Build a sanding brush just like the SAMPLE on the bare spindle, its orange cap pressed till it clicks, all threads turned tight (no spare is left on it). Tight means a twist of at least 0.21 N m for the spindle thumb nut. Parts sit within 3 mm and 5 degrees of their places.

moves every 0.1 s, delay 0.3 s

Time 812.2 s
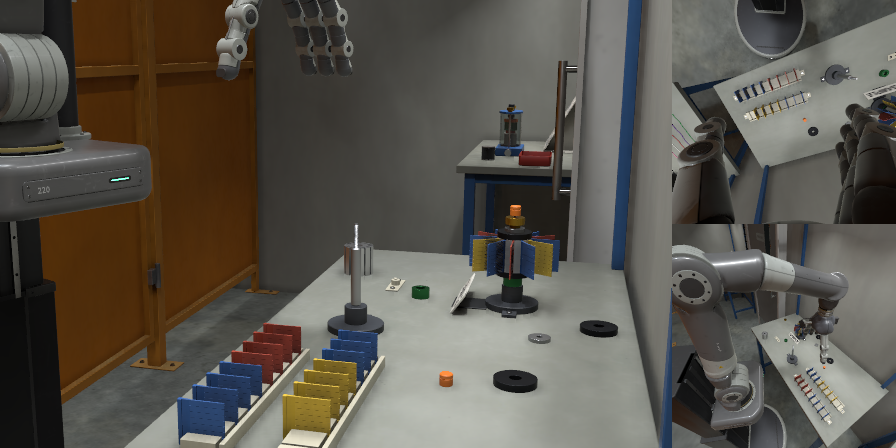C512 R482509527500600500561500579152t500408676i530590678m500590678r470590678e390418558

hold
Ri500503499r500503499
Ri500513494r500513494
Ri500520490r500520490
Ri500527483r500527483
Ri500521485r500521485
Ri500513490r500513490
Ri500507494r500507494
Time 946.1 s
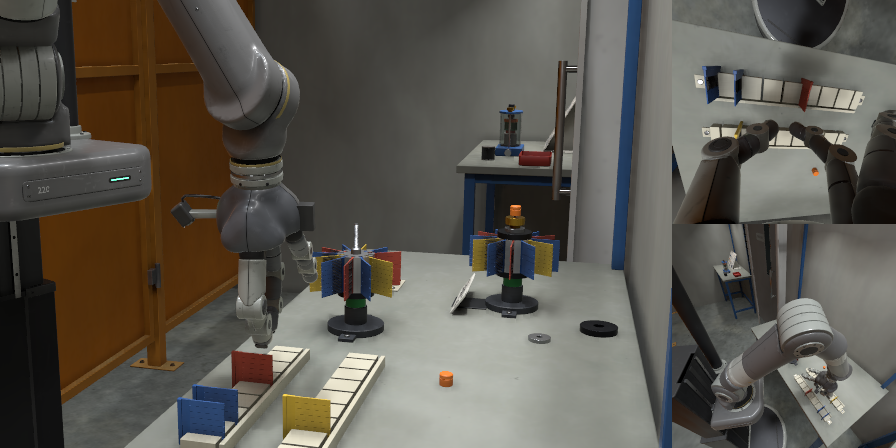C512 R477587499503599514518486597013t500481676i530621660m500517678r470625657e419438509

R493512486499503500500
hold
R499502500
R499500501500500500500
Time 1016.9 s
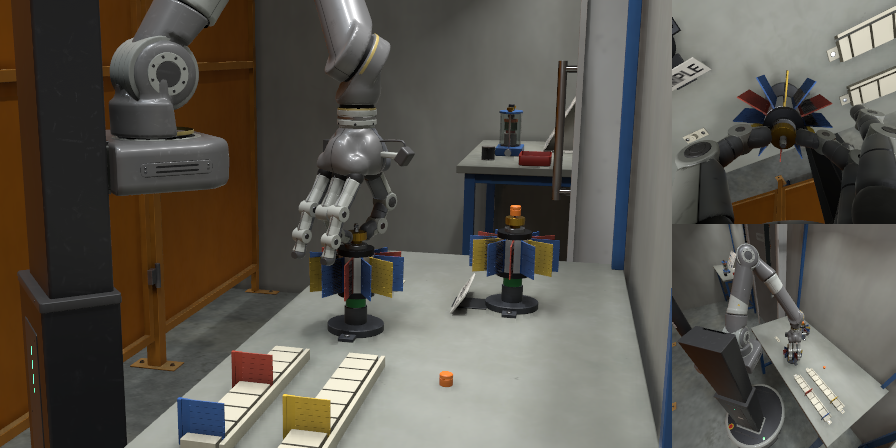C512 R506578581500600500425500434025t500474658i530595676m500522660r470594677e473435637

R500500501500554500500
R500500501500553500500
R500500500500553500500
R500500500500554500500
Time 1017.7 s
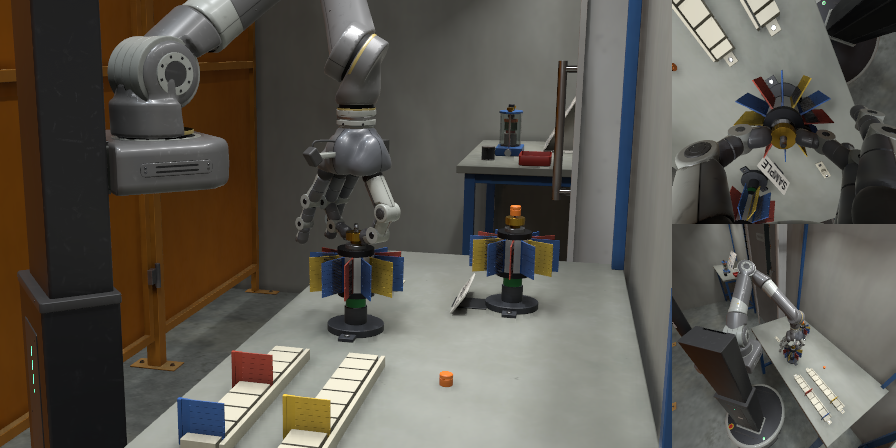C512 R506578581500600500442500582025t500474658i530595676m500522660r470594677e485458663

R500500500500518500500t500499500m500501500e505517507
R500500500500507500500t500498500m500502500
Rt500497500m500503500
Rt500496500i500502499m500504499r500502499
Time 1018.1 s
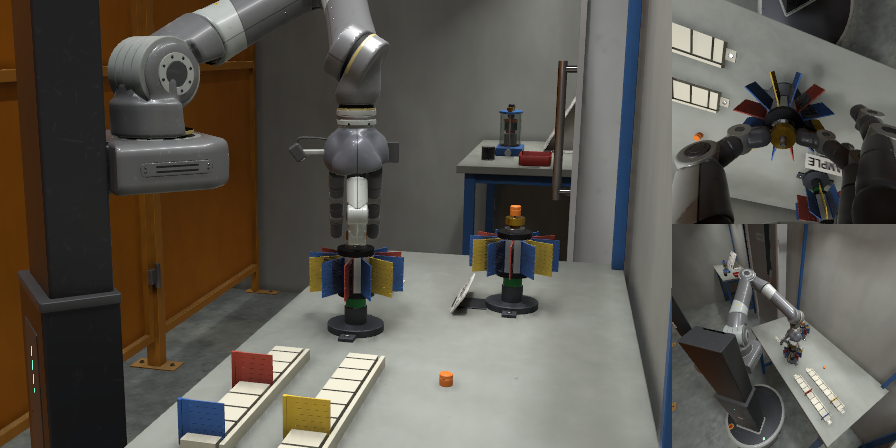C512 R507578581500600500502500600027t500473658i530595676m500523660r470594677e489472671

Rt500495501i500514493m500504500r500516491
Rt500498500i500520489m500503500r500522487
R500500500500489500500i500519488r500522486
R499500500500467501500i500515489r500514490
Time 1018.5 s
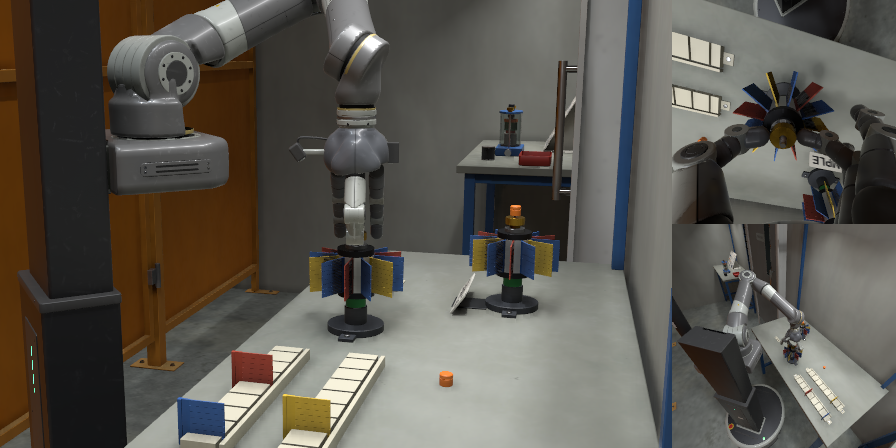C512 R507578581500600500505500600034t500469658i530596675m500527660r470596676e490475673

R499499499500452501500i500511492r500509493
R500499499500447500500
R500499500500446500500i500503497r500503497
R499499500500446500500i500501499
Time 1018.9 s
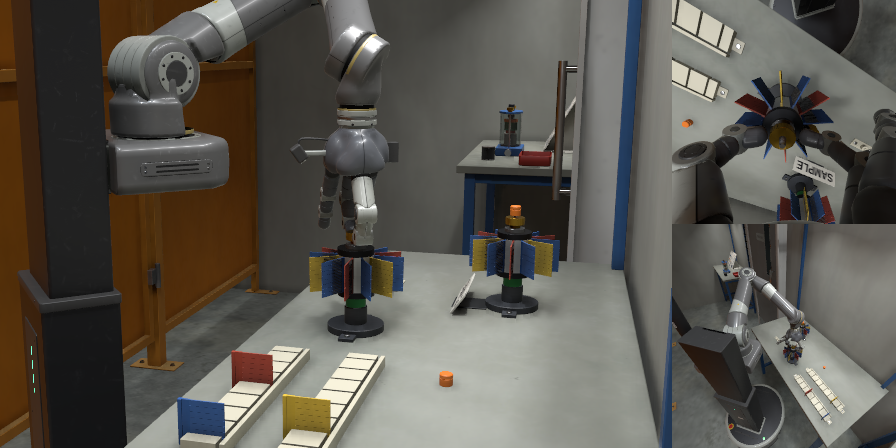C512 R506578581500600500472500596038t500468658i530619661m500529660r470620661e489470671

R499499499500446500500r500501499
R500499499500446500500
R501499500500447500500r500505496
R500499501500447500500
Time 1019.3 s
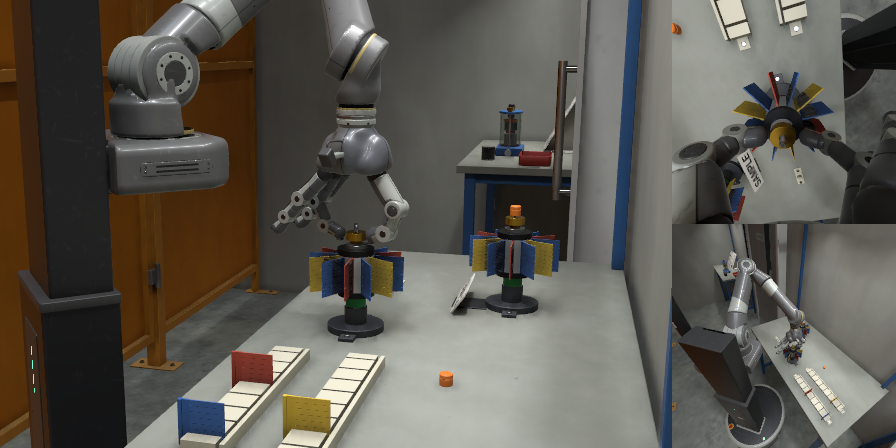C512 R506578581500600500410500543038t500468658i530624657m500529660r470621660e484455661

R500499500500446500500r500501498
R500499499500446500500
R500499499500447500500
R500499500500447500500r500501500
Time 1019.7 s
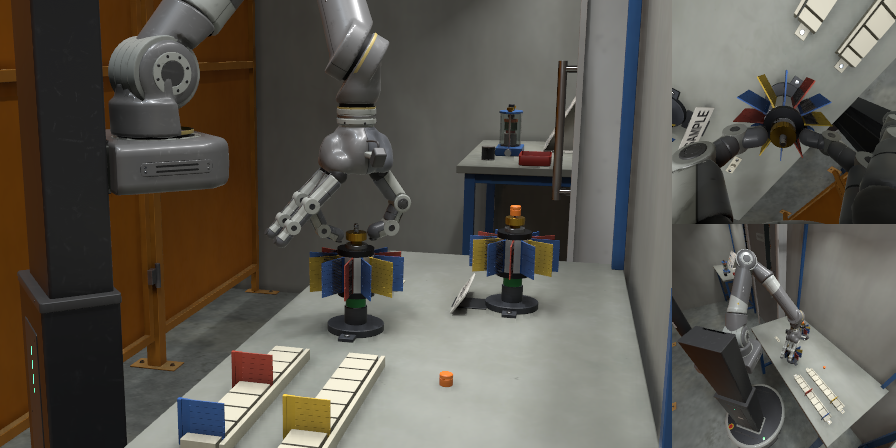C512 R506577581500600500408500461038t500468658i530624657m500529660r470625657e478442649

R500499501500447500500r500500501
R500499500500447500500r500500501
R501499500500447500500
R501499500500446500500
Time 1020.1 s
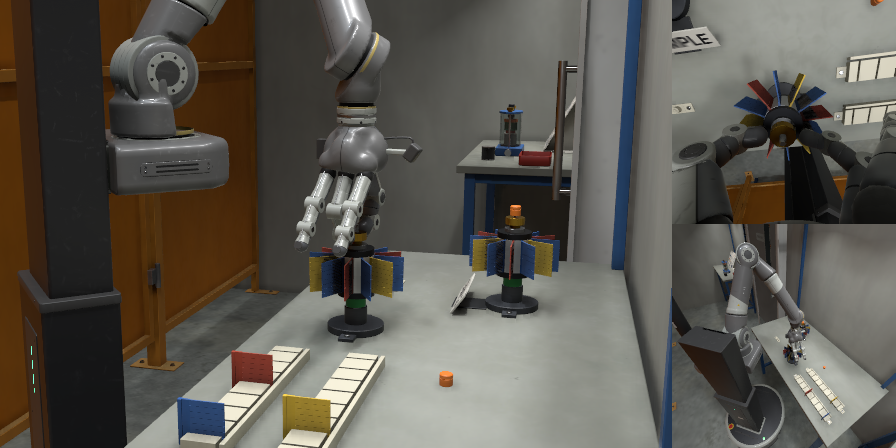C512 R506577581500600500468500405038t500468658i530624657m500529660r470626656e472433635

R500500500500447500500
R500500500500447500500r500502498
R500499500500447501500
R500499500500447501500
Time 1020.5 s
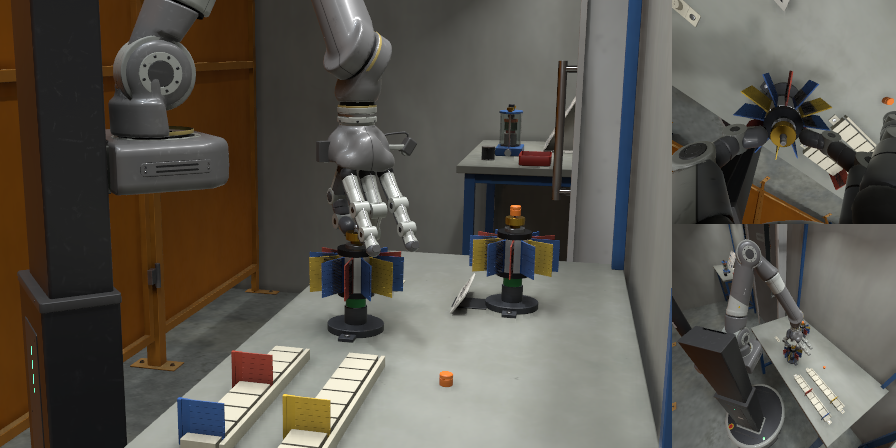C512 R507577581500600500549499413038t500468658i530624657m500529660r470623658e466429625

R500499501501447500500
R500499501501446500500
R500500500500446500500
R500500500500447500500
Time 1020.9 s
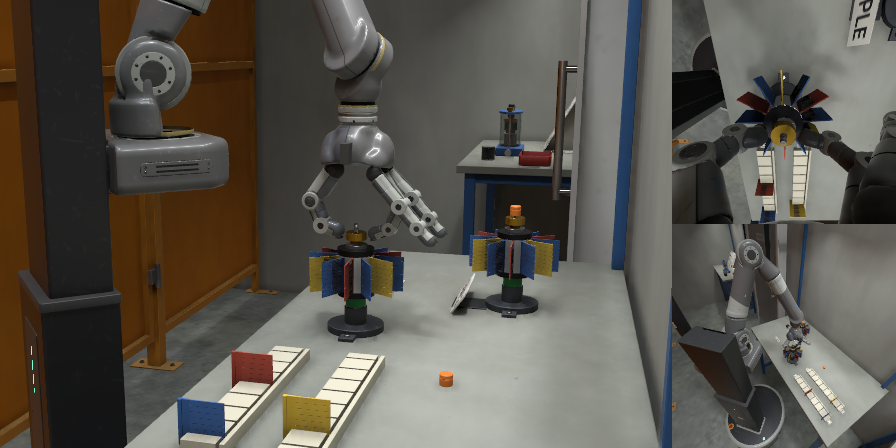C512 R507577581500600500598500479038t500468658i530624657m500529660r470623659e463426617

R500499500500447500500
R499499500500447500500
R499499501500447500500
R500499501500446500500
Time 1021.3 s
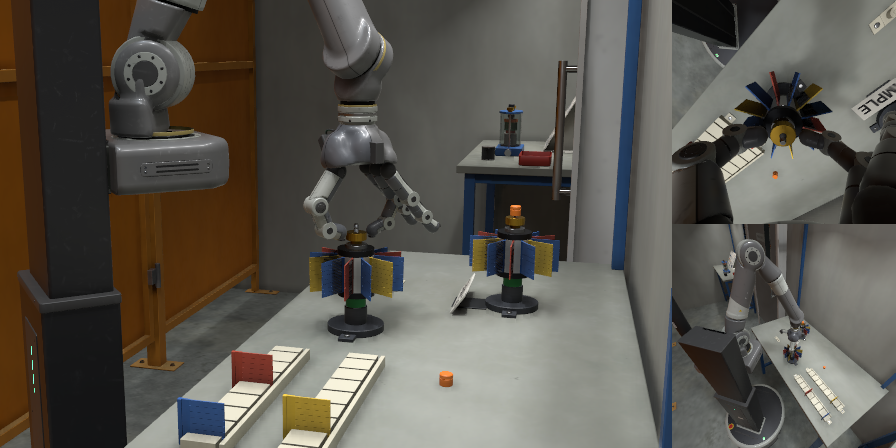C512 R507576581500600500581500559038t500468658i530624657m500529660r470623659e460425611

R500500500500446500500
R499500500500447500500
R499500500500455500500t500505500m500495500r500502498
R500500500500471500500
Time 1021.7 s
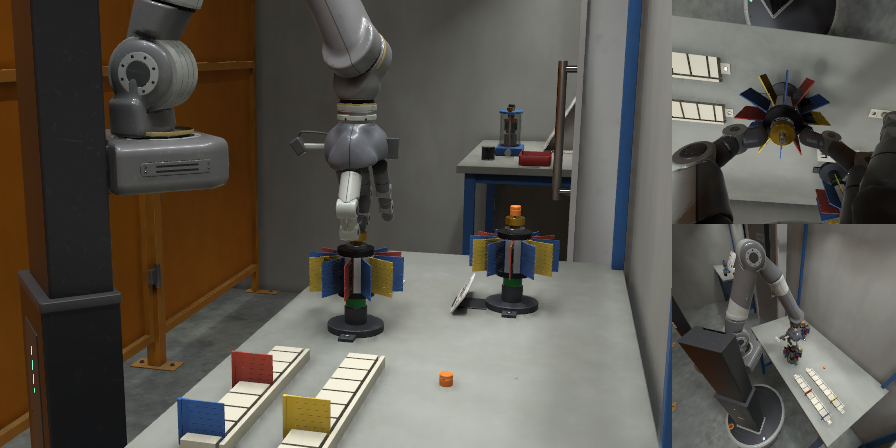C512 R507576581500600500510500600038t500468658i530624657m500529660r470623659e458425606

R500500500500485500500t500505500m500495500
Rt500503500m500495500
Rt500498500m500495500
Rt500500499m500496498r500502498
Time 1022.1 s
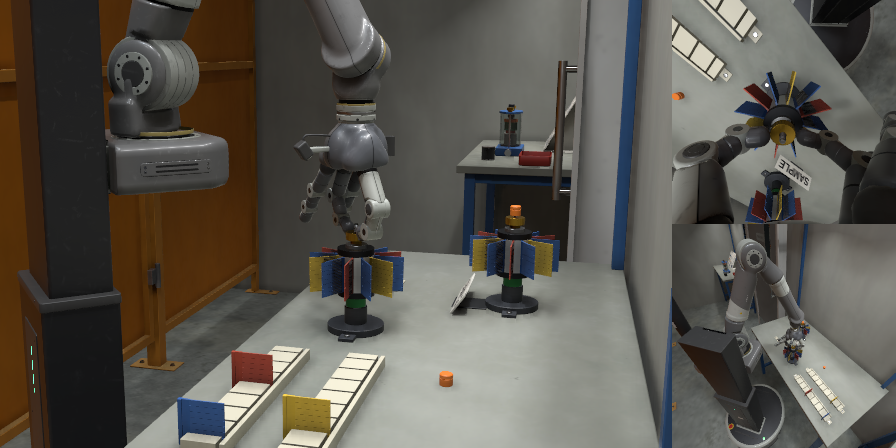C512 R506576581500600500453500589030t500472658i530624657m500525660r470622659e456424603

Rt500507497i500494505m500488494r500499500
R500500499500510500500t500513494i500493506m500480489r500496503
R500500499500532500500t500514493i500492506m500478488r500493505
R501500500500548500500t500515493i500492506m500477487r500494504e505501511
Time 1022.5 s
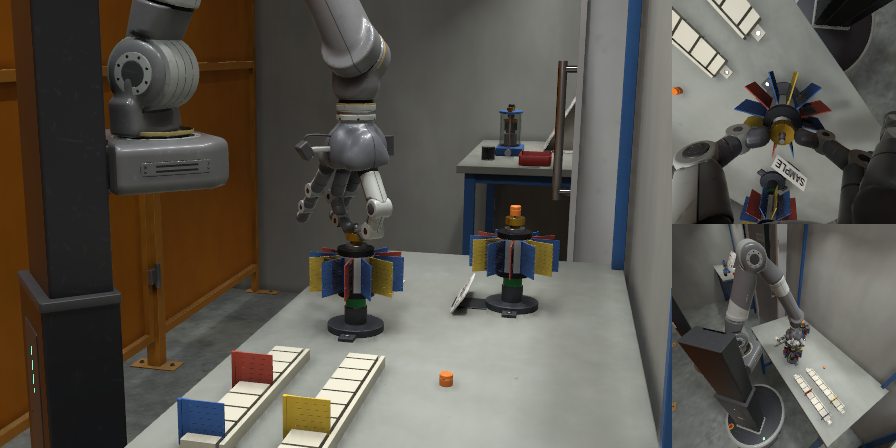C512 R506576581500600500452500588027t500471658i530624657m500522660r470621660e456424603

R500500499500553500500t500515493i500492506r500497502
R500500499500553500500i500492505m500476487r500499500
R500500499501554500500i500492505
R500500499501555500500i500492505
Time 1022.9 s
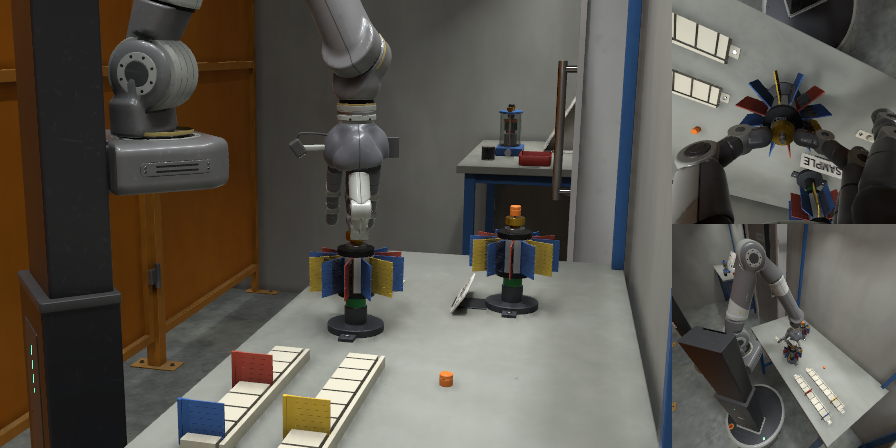C512 R507576581500600500503500600024t500474657i530614665m500521659r470608670e457425605

R500500499500555500500i500492505
R500500499500555500500i500492505r500505497
R500500499500555500500
R500500499500555500500
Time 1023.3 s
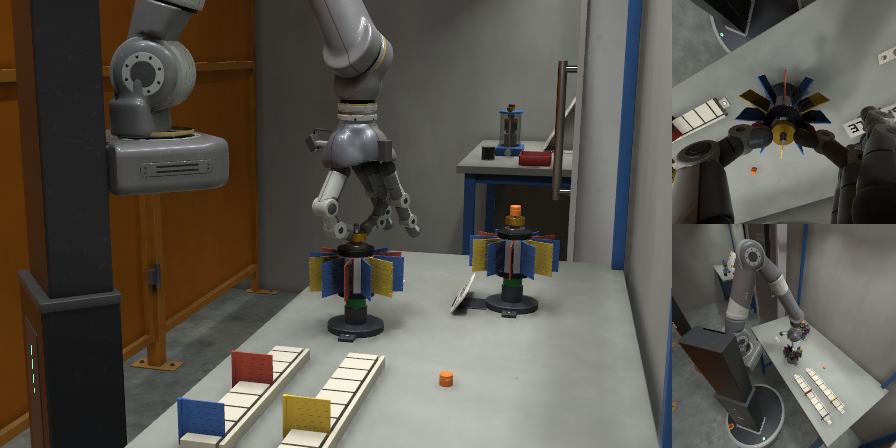C512 R507576581500600500577500564024t500474657i530604672m500522660r470603674e459425609

R500500499500555500500
R499500499500555500500e507503517
R499500499500555500500
R499500499499555500500
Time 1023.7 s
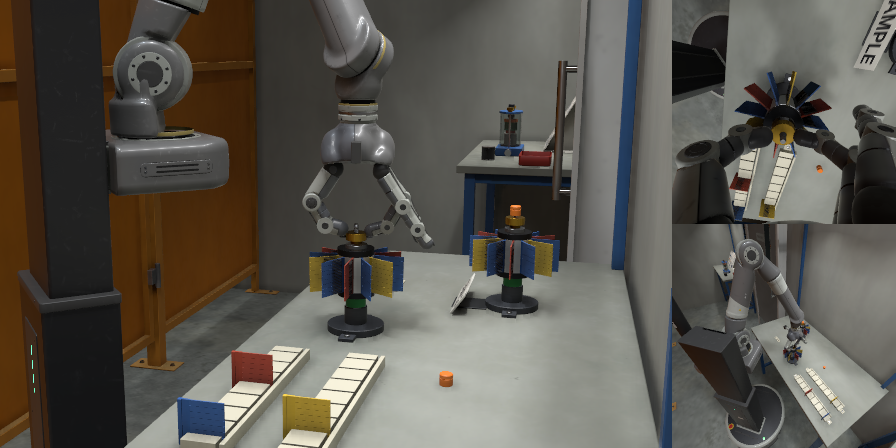C512 R507576581500600500599500483024t500474657i530598676m500522660r470607671e461426614

R499500499499555500500
R499500500500554500500
R499501500500554500500
R499501500500555500500
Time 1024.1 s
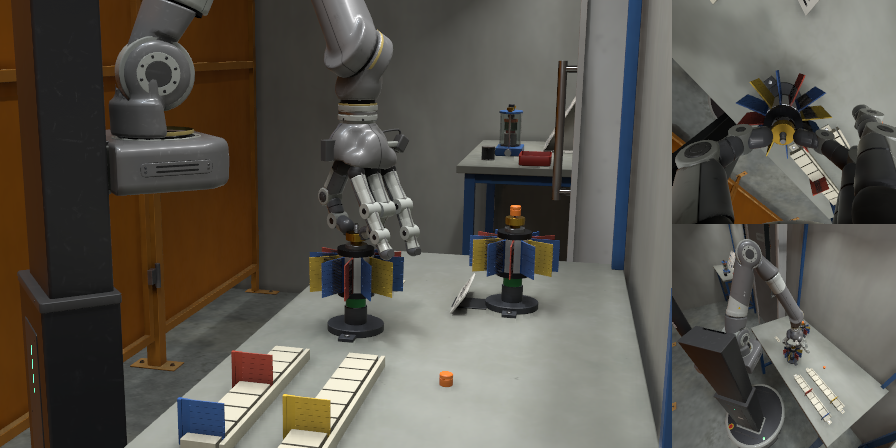C512 R507576581500600500551500414024t500474657i530598676m500522660r470608671e465428621

R499501500500555500500
R499501500500555500500
R499501501499555500500e515518534
R499501501499555501500
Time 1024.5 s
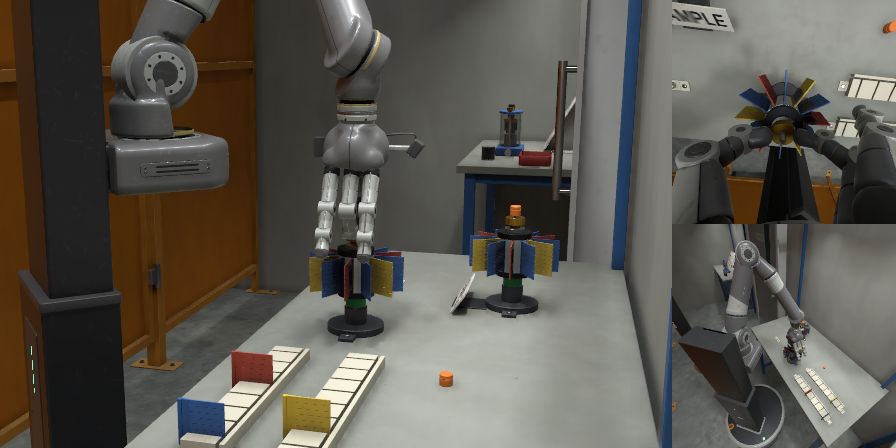C512 R506576581500600500469501405024t500474657i530598676m500522660r470608671e469431630

R499501501500555501500
R499501501500555500500
R499501501500554500500
R500501501500554500500
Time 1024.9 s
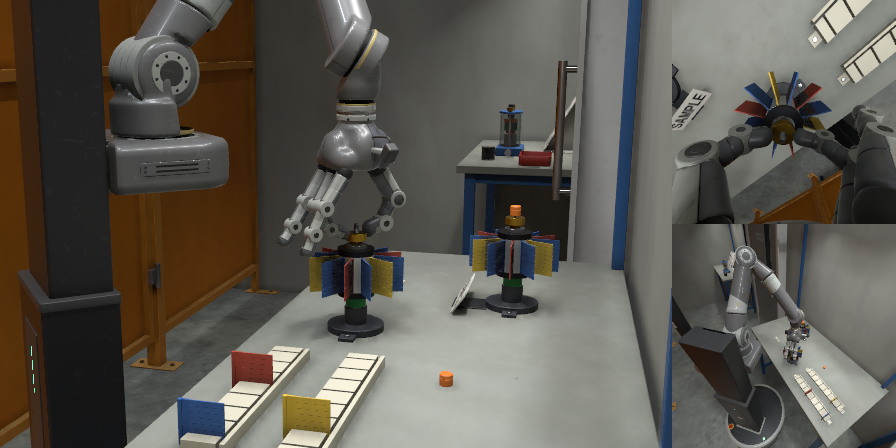C512 R506576581500600500408500462024t500474657i530598676m500522660r470608671e475438644

R500501501500555500500
R500501501500556500500
R500502501501556501500
R500503500501551501500
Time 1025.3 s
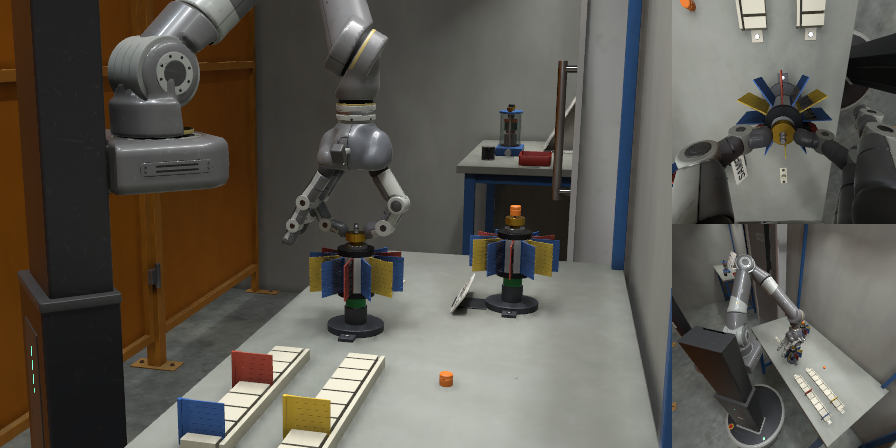C512 R506576581501600500410501544024t500474657i530598676m500522660r470608671e481450658

R499504499500535501500
R500504500500518500500e504511504
R500504500501508500500
hold
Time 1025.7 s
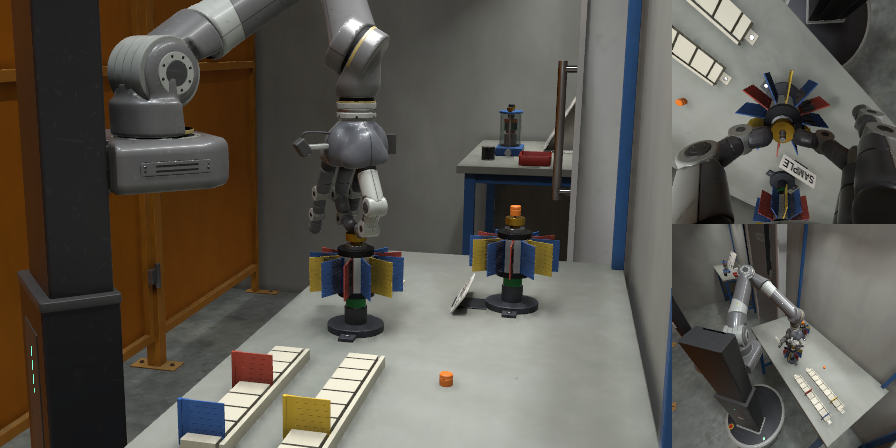C512 R506575581500600500467500595024t500474658i530598676m500521659r470608671e487466669

hold
R500504500500508501500
R500504500500515501500
R500504500500511500500
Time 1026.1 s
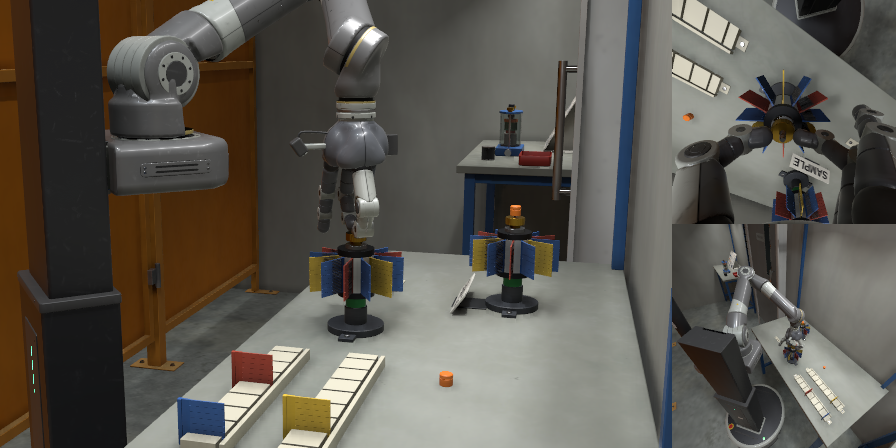C512 R506575581501600500477500597024t500474658i530598676m500521659r470608671e487468670

hold
hold
R500489499t500511494m500482491
R501475496500501501500t500504498m500493497
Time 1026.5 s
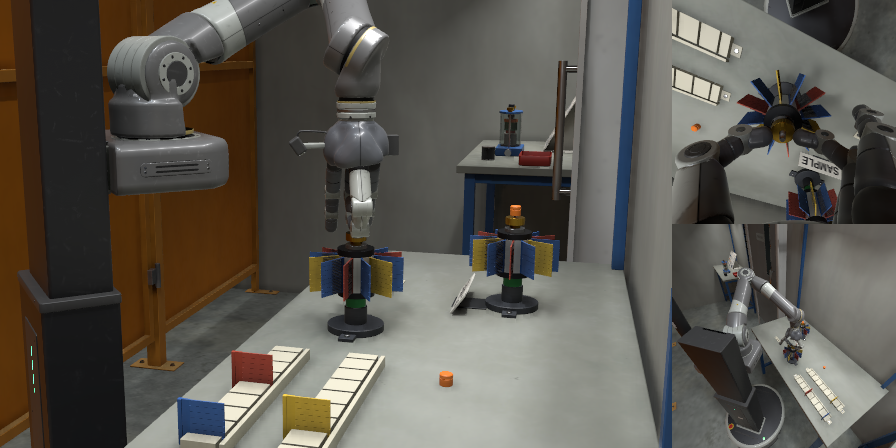C512 R507575581501600499490501600024t500474658i530598676m500521659r470608671e488471672

R506469486500502500500t500498500i500502499m500504500r500501499
R511477476501503500500t500493503i500514492m500514506r500508494
R519491463501503501500t500495502i500515491r500511492
R523503454500503501500i500513491r500511492
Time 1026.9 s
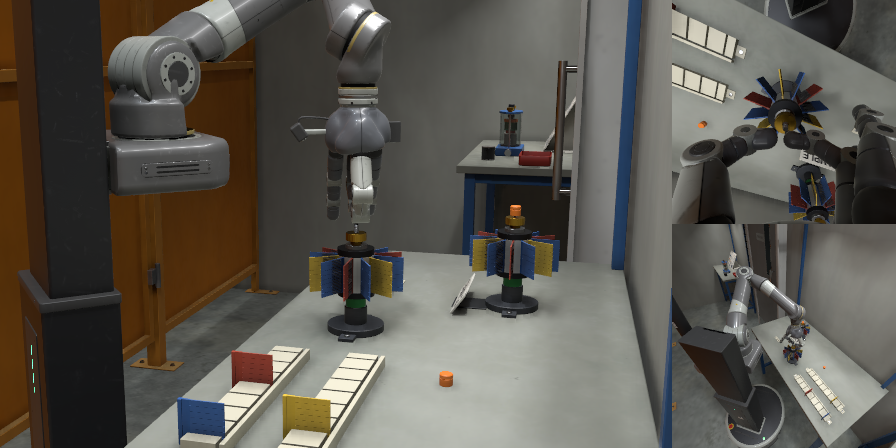C512 R507568580501600499492501600008t500480655i530598676m500511655r470608671e486468672

R523512452500503500500i500510492r500506495
R523516454500503499500i500511491r500505495
R522520455499502499500i500510492r500507494
R522523456499502499500r500508494
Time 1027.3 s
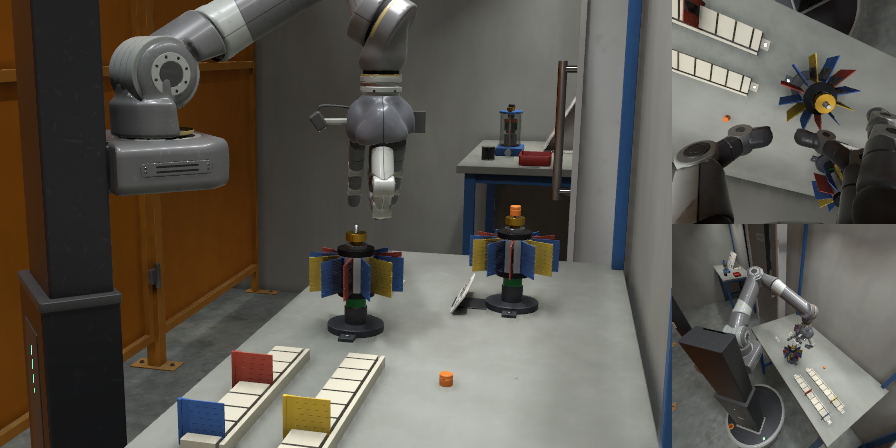C512 R516566563499600500497500600026t500474657i530613666m500523660r470616664e496467658

R521526456499503499500t500501500
R520529458499503499500i500501499
R518534463499503499500r500501499
R517539467499503499500
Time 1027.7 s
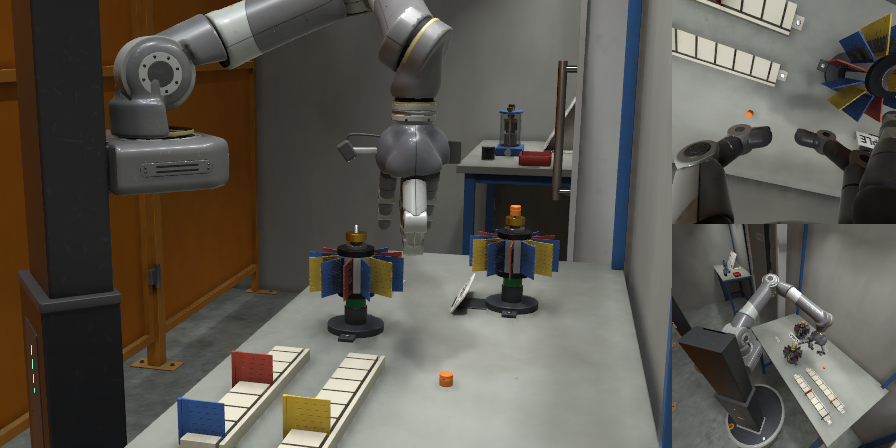C512 R526575543499600501501499600026t500473657i530624658m500523660r470624657e509476638

R513542475499502499500
R508542483499502499500
R505534492
R502524498499501499500
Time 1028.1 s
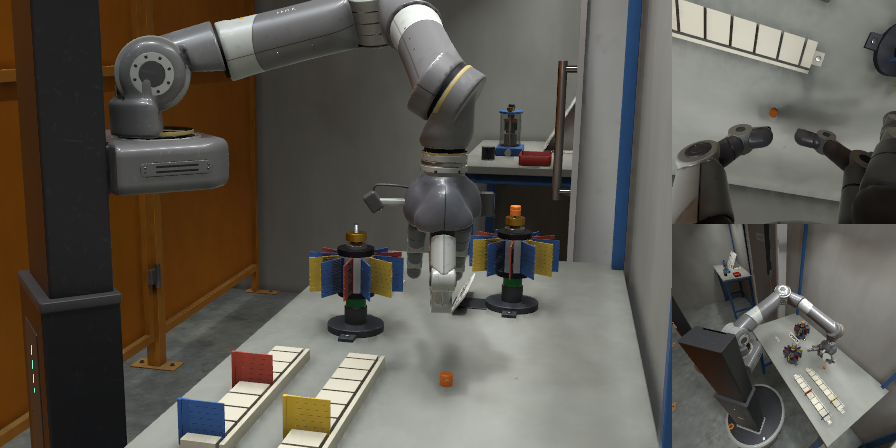C512 R534590527499600501506499600026t500474657i530624657m500523660r470623659e517490621

R500512500
R500503500499500499500
hold
hold
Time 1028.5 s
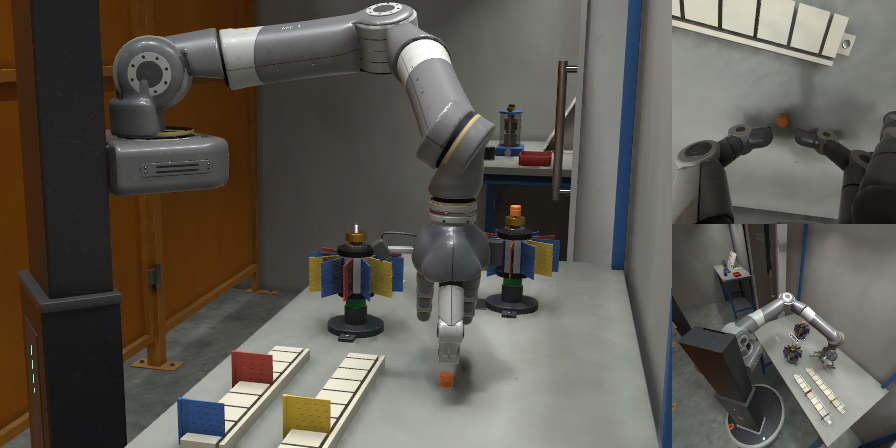C512 R536604523499600501509499600026t500474657i530625657m500523660r470623659e519501614

R500510500
R500518500
R500519500
R500514500t500504500m500496500
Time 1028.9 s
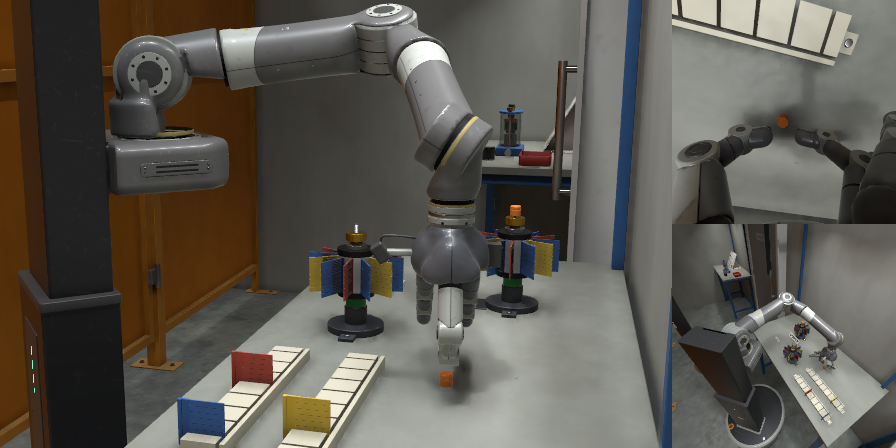C512 R536604523500600500509500600026t500474657i530625657m500523660r470623659e519502615

R499509500m500495500
R500505500t500504500m500495500
R500503501t500503500m500495500
R500502501t500503500m500495500
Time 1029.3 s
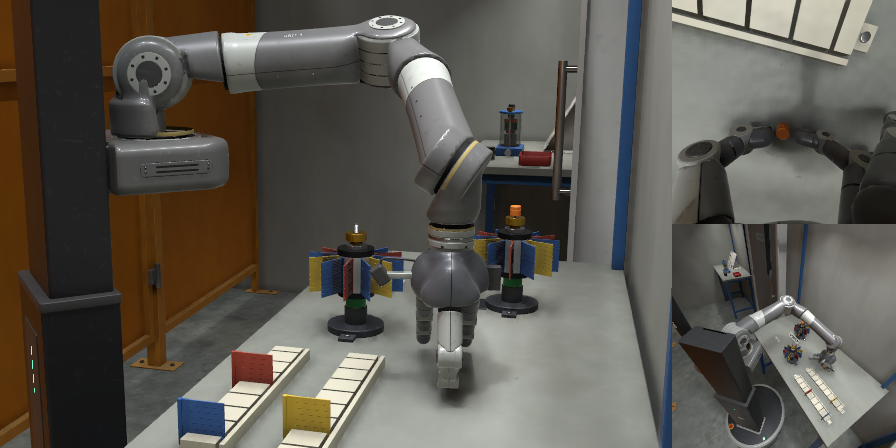C512 R536612523500600500509500600022t500476657i530625657m500521660r470623659e520506614

Rt500498500m500499500
Rt500501499i500498502m500496498r500500499
Rt500505497i500493506m500491494r500497503
Rt500508496i500493506m500487493r500493506
R500498500i500492506m500489494r500492506
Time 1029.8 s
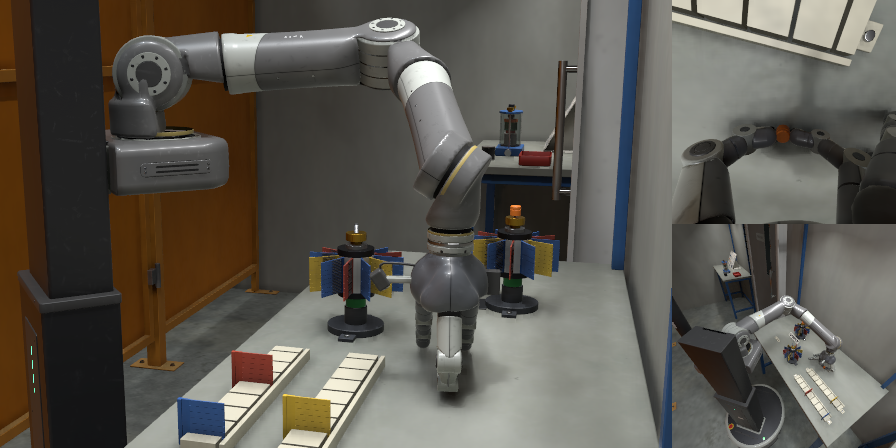C512 R536613523500600500509500600015t500478658i530625657m500517660r470623659e520507614

R500486500500499500500t500508497i500492506m500488495r500491506
R500472500500498500500i500492506r500493505
R498460502500497500500t500508497i500492505r500492505
R497453505500496500500i500492505m500487494r500492505
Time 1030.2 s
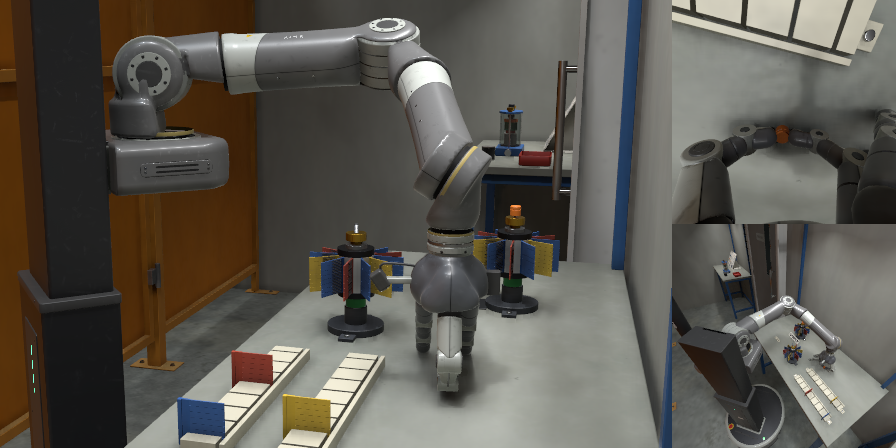C512 R536613523500600500509500600012t500479656i530617663m500515658r470617664e520507614

R496450509500495500500i500492505r500493504
R494450513500495501500i500492505m500487493r500494503
R491454519501495501500
R489457524501495501500r500495502
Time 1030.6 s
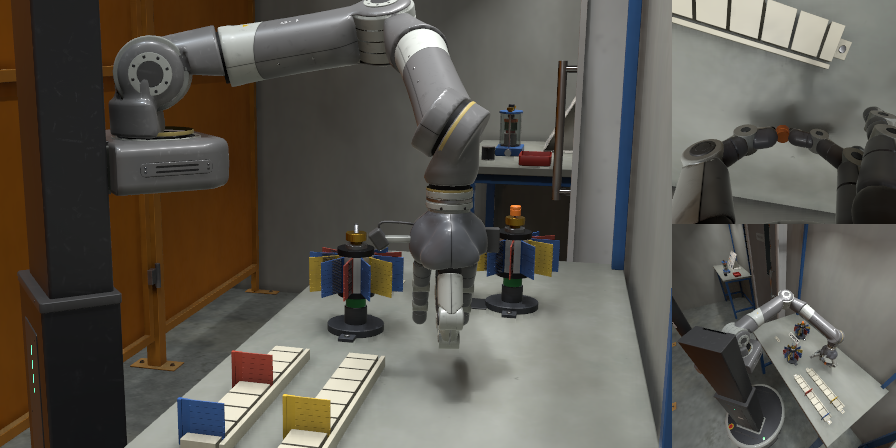C512 R535597524501600500504500600012t500480657i530607670m500515659r470606671e518496617

R486462530501495501500r500495502
R483468536501495501500
R481475541500495501500r500497501
R479482544500494501500
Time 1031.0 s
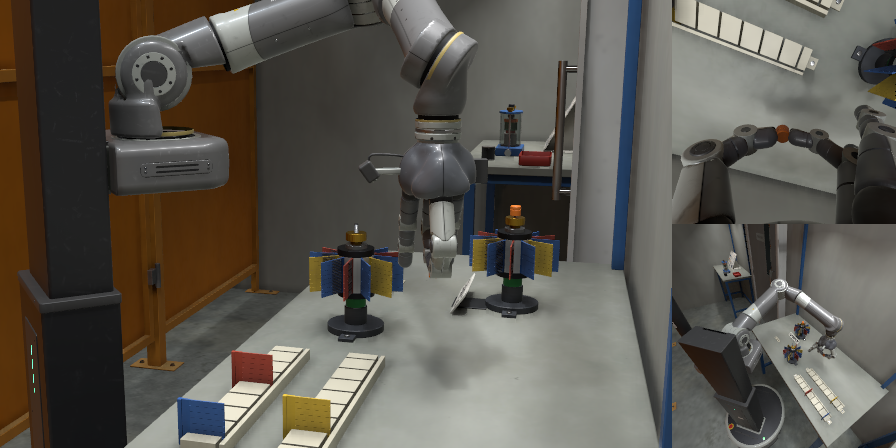C512 R531576532501600499496501600012t500480657i530600675m500515660r470600674e513480626

R478487545501494501500
R478490545501495501500
R478492546501495501500
R479495547501495501500
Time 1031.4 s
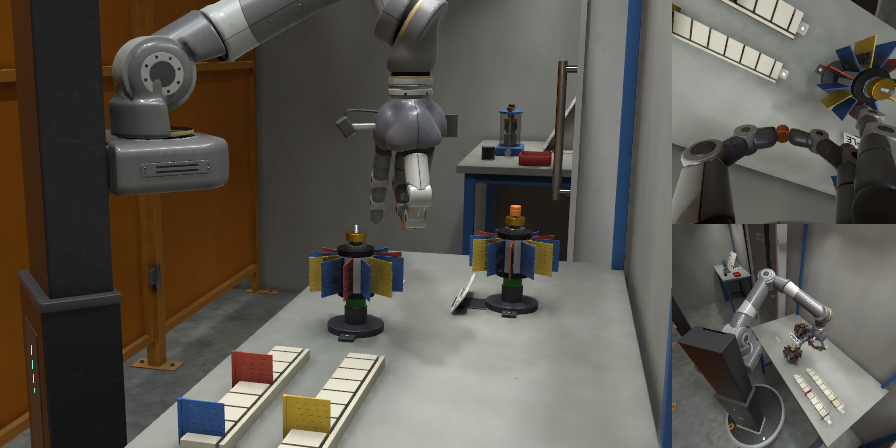C512 R523564550501600499487501599012t500480657i530599675m500515660r470595676e503467643

R480500544501495501500
R483506538500495501500
R489512524500497501500
R494514511501498501500
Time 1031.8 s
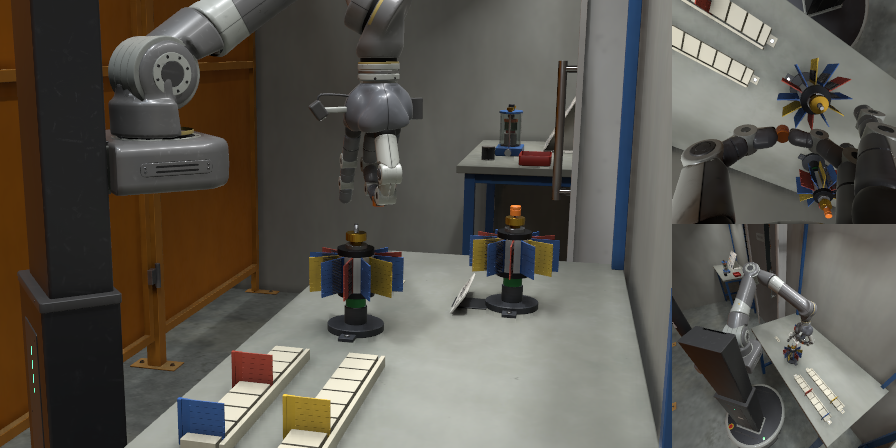C512 R513560570501600500480501598012t500480657i530599675m500515660r470595676e489461661

R498509503
hold
hold
hold
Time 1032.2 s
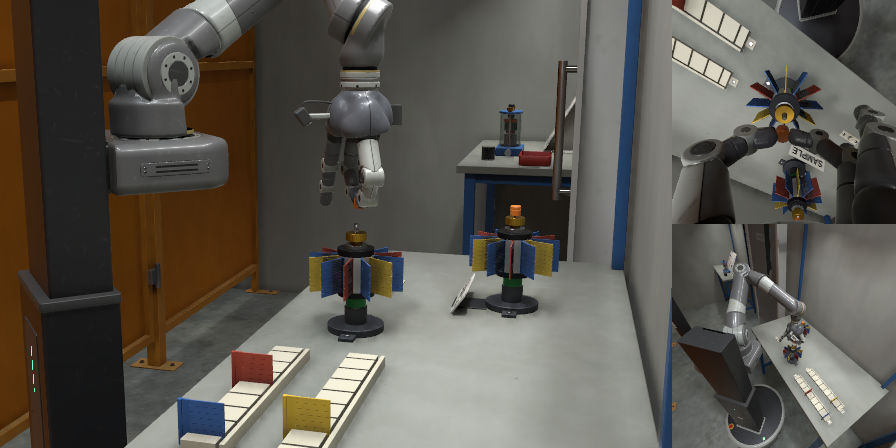C512 R508565581501600499474501597012t500480657i530599675m500515660r470595676e482463671

R498506500
R496511500
R497510500
R499508500
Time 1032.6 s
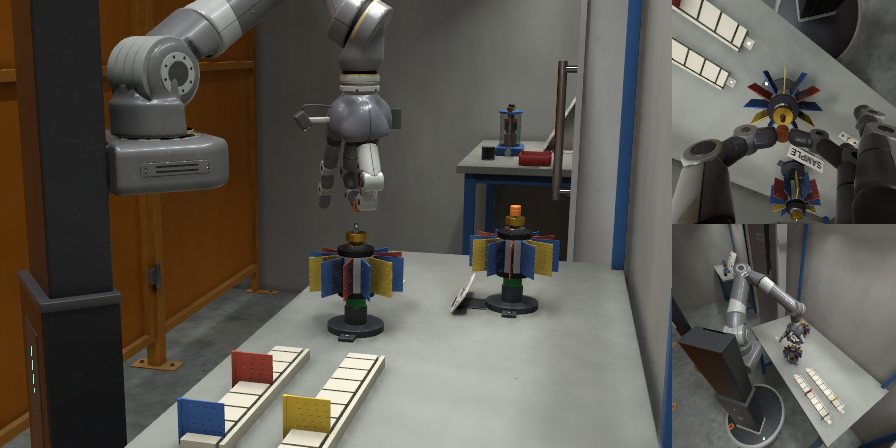C512 R508565582500600500474500597012t500480657i530599675m500515660r470595676e483463671

R500506500
R500505500e501500498
R500503500
hold
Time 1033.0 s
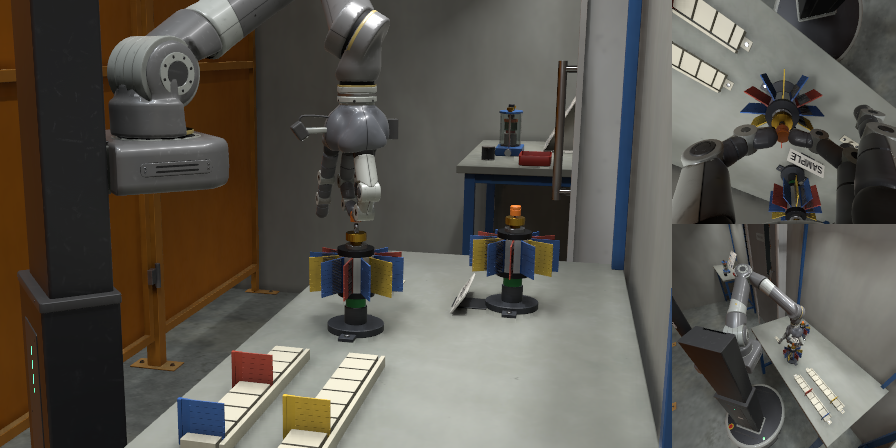C512 R507570582500600500474500597012t500480657i530599675m500515660r470595676e485465671

hold
R500502500t500512494i500500499m500481488r500501500
R500505500t500514493m500478486
R500505500t500515493i500499500m500477486
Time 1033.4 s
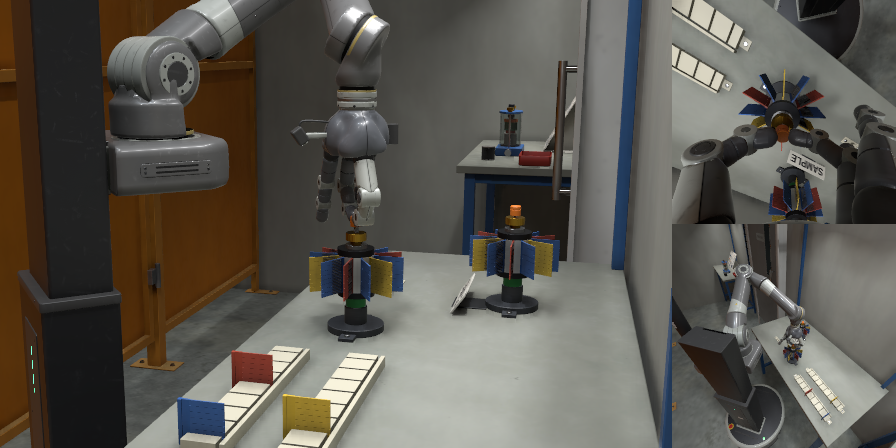C512 R507571581500600500474500597012t500480657i530599675m500515660r470595676e485465670

R500505500i500496502r500499500
R500506500t500514493
R500507500
R500506501
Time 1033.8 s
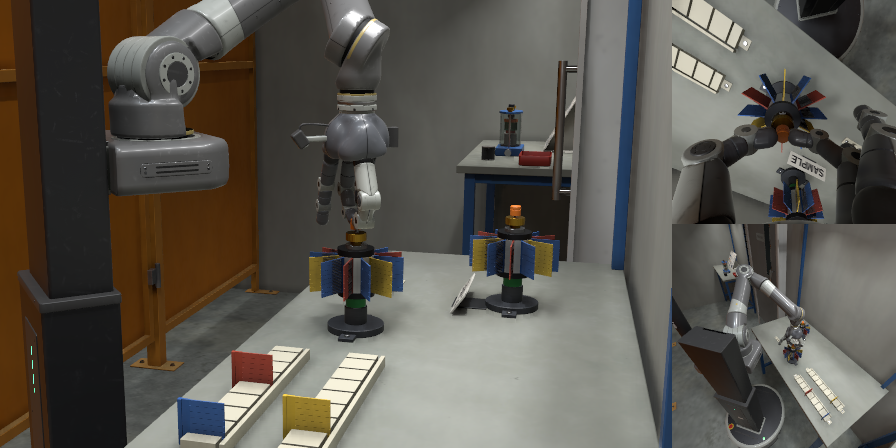C512 R507572581500600500474500597011t500480657i530599674m500515659r470596676e486465670

hold
R500506500
hold
hold
R500503500
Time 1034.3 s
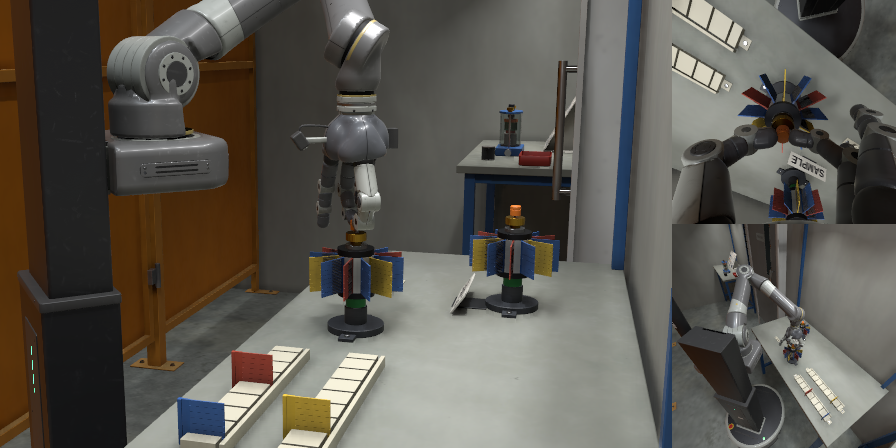C512 R507573581501600500474500597011t500481656i530595676m500515659r470595676e486466670

R500500501
R500498500
R500497500
R500497500
R500497501
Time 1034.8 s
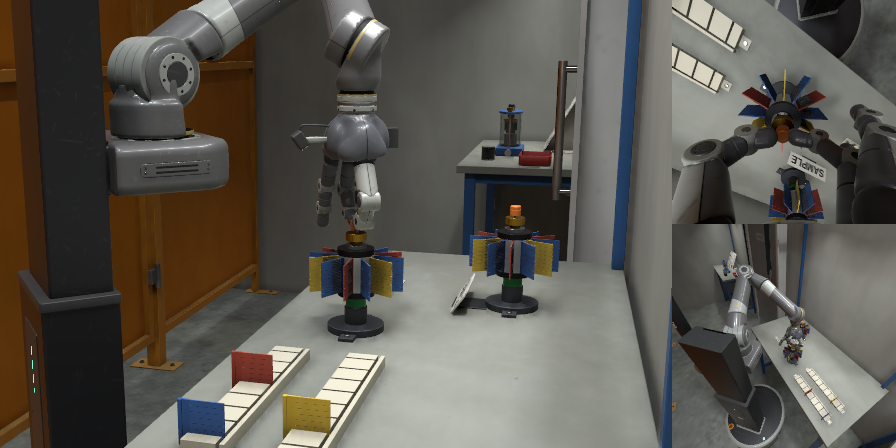C512 R507573581500600500474500597011t500480657i530595676m500515659r470595676e486466670

hold
hold
R500499500t500511494m500482489
R500500500t500504498m500493497
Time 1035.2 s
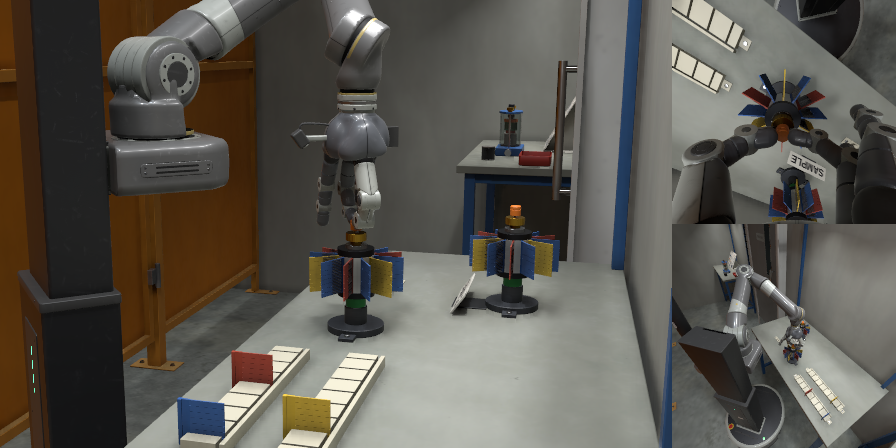C512 R507572581500600500474500597011t500480658i530595676m500514660r470595676e485465670

Rt500499500m500501500
R500498501t500498500m500502500
R500491501t500497500m500503500
R500483500t500496499m500503499
R500475500t500492500i500514492m500510500r500514493
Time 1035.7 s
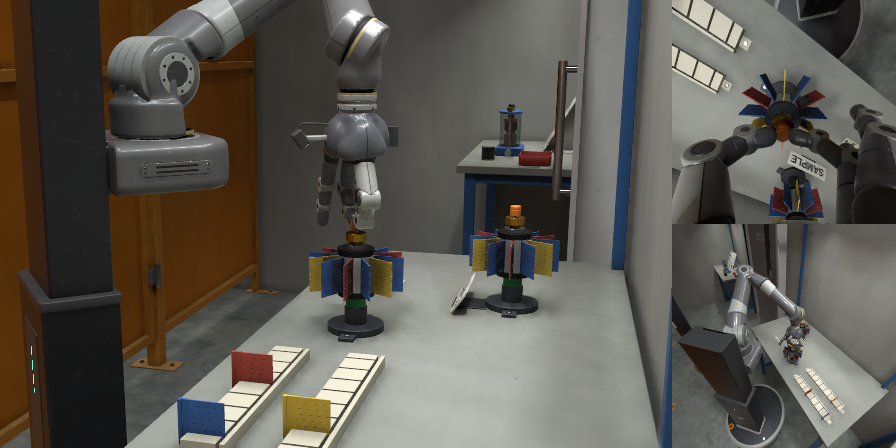C512 R507572581500600500474500597014t500479658i530595676m500516661r470595676e486465670

R500468500t500494500i500517491r500520489
R499466499t500497500i500517490m500506500
R499468500i500516489r500515490
R500475500i500512490r500512491e489488499
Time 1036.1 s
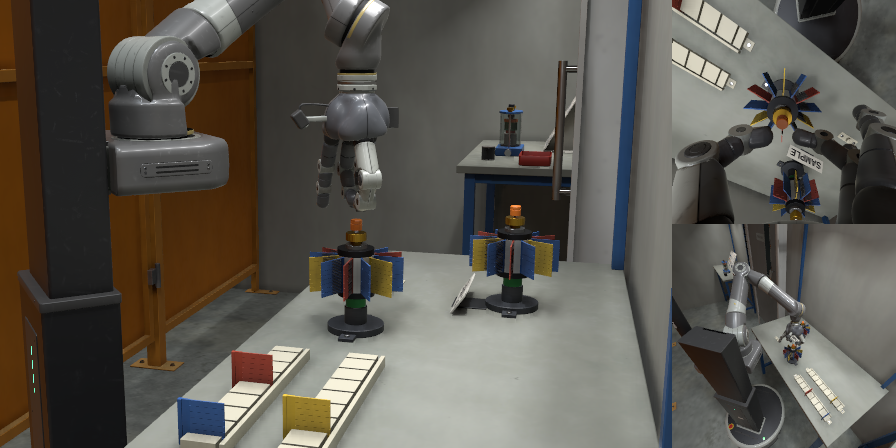C512 R507563582501600500474500597026t500473658i530602673m500523660r470602672e482462671

R501484499i500509493e493491498
R500493499i500504496r500503497
R500498500r500502498
Ri500505496
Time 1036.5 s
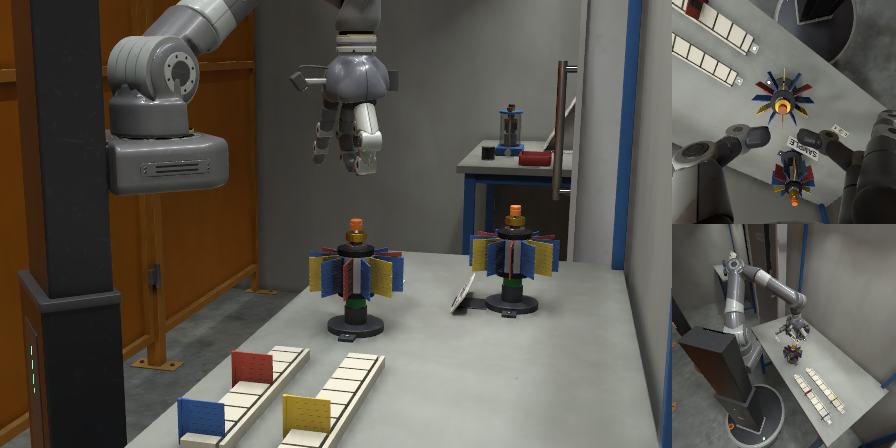C512 R507550581501600500474500597032t500471657i530620661m500526660r470622659e475456672

Rr500504496
hold
Ri500501499
Rr500504496
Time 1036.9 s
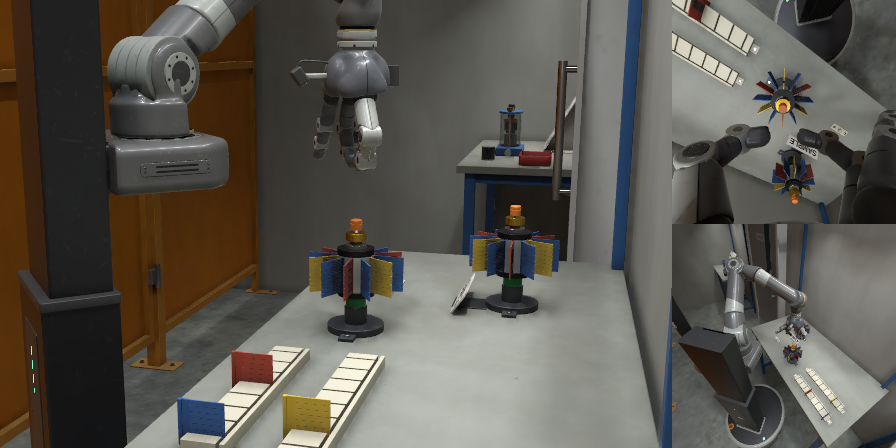C512 R507549581500600500474500597032t500471658i530623659m500526660r470622660e474455671

hold
hold
hold
hold
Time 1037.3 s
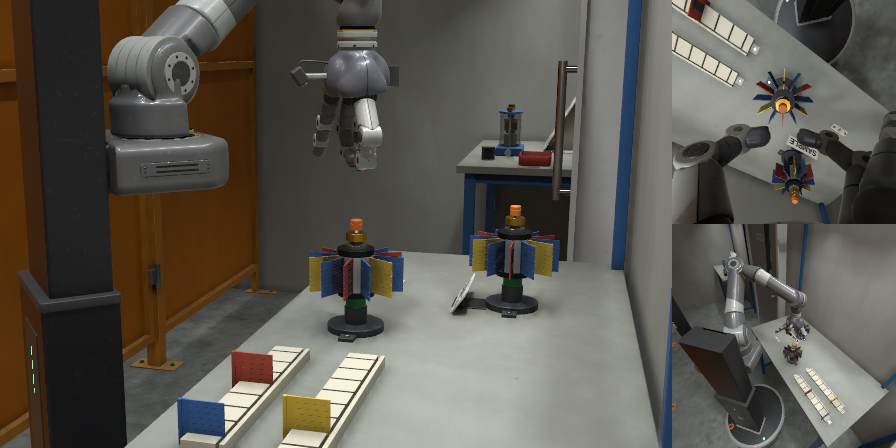C512 R507549581500600500474500597032t500471658i530625657m500526660r470622660e474455671

hold
hold
hold
hold
